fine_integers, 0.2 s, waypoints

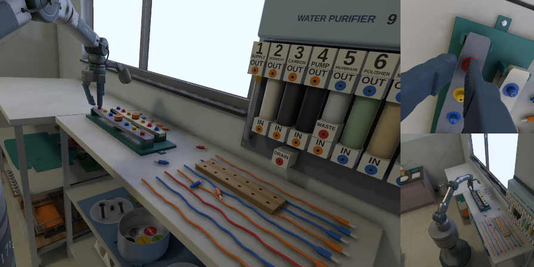R 411 614 917, 2 1 -100, 96 28 3, 16. Base. Camera 292 -493 1197, 50 80 -33, 87 -48 15
41098,61365,91663,18741,25032,321,1601,0,0,0

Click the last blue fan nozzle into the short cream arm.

40960,61327,94265,18678,24948,506,1600,1,-1,0
